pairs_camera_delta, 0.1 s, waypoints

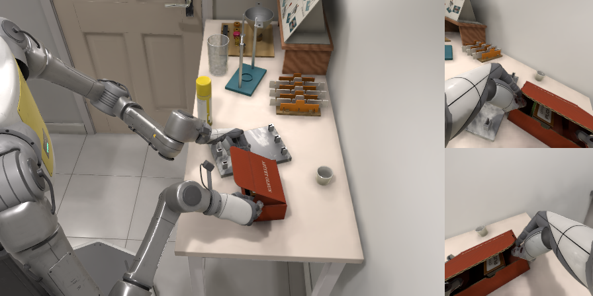R 92 151 1101, 42 1 91, 82 42 -39, 1, tips 16 37 136, 17 60 136, 7 48 68, -11 47 60. L 74 39 1203, 55 82 18, -67 56 -49, 0, tips 17 -39 136, 18 -62 136, 7 -48 67, -11 -47 60. Base. Camera 1011, 0 -67 -74

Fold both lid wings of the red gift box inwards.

R: position x=+0 y=-1 z=+5 rotation rx=+0.0 ry=+0.0 rz=+1.4 grip=+1 thumb thumb_x=+0 thumb_y=-1 thumb_z=+0 index index_x=+0 index_y=+1 index_z=+0 middle middle_x=+0 middle_y=-1 middle_z=+1 ring ring_x=+0 ring_y=-1 ring_z=+0 | L: position x=+1 y=+5 z=-1 rotation rx=-0.1 ry=+0.2 rz=+1.1 thumb thumb_x=+0 thumb_y=+1 thumb_z=+0 index index_x=+1 index_y=+0 index_z=+0 middle middle_x=+0 middle_y=+0 middle_z=+0 ring ring_x=+0 ring_y=+1 ring_z=+0 | base forward=+0 left=-1 turn_left=+0.0
